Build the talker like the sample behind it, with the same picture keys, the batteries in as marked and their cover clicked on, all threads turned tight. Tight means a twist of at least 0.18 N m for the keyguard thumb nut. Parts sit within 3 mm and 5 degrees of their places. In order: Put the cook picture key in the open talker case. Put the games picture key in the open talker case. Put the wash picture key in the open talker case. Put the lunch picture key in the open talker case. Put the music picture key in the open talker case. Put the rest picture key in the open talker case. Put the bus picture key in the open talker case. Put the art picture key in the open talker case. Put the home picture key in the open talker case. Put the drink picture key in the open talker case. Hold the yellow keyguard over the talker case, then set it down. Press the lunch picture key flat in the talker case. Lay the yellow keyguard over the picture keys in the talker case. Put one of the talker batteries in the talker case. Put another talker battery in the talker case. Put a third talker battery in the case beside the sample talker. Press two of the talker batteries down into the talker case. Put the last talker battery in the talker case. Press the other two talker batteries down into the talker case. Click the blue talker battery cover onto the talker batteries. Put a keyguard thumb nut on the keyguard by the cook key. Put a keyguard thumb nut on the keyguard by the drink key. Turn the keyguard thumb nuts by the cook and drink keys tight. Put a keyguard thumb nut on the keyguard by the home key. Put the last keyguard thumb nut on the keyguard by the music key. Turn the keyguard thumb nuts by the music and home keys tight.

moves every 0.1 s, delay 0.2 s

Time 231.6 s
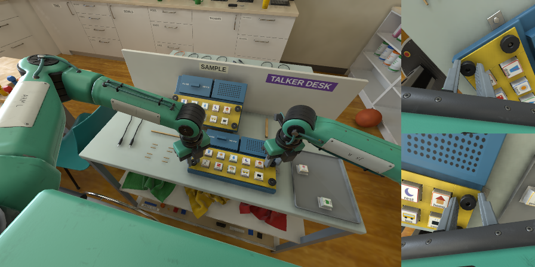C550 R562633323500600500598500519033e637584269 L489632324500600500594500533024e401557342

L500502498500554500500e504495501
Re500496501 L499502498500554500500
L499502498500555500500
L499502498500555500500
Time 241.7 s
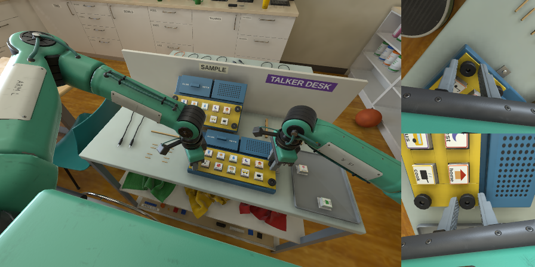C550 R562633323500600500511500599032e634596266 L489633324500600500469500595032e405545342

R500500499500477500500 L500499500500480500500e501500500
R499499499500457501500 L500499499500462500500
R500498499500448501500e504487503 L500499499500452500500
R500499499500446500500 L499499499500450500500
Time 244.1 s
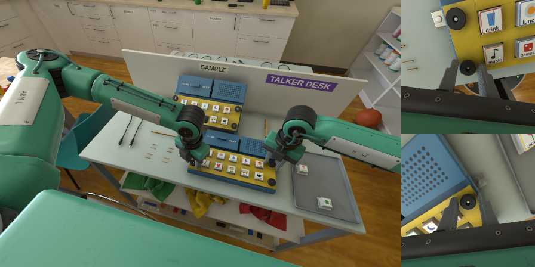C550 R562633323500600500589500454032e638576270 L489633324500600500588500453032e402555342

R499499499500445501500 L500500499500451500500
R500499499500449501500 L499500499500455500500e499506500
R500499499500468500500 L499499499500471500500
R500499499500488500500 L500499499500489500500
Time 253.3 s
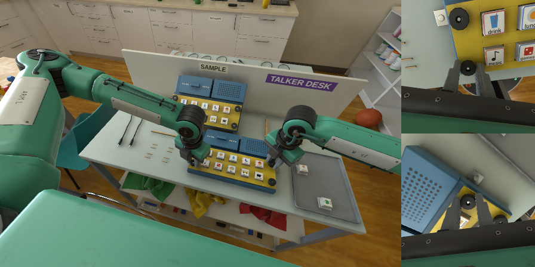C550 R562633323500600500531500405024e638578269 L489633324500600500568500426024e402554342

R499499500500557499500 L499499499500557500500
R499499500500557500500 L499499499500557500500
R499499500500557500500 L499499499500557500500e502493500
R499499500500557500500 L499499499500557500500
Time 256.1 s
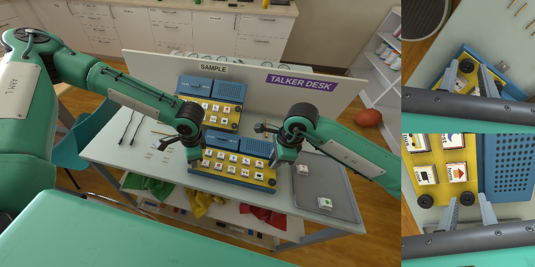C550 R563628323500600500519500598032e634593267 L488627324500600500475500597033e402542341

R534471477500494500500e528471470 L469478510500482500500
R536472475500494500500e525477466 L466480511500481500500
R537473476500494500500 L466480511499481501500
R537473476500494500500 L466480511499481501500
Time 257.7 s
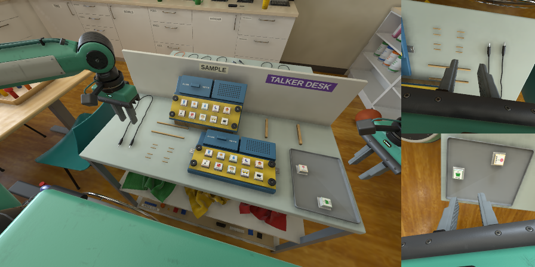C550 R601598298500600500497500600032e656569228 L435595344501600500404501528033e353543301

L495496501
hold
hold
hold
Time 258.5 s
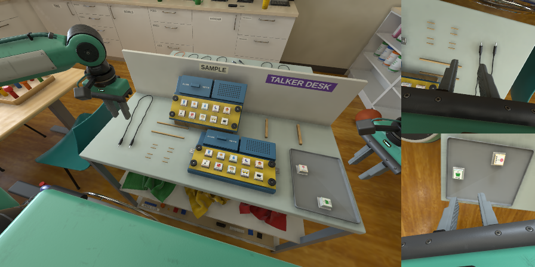C550 R601599298500600500497500600032e656569228 L432593345500600500403500523033e352543299

hold
hold
hold
hold
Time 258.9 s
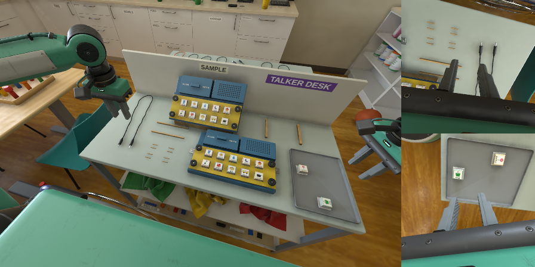C550 R601599298500600500497500600032e656569228 L432593345500600500403500523033e352543299

done
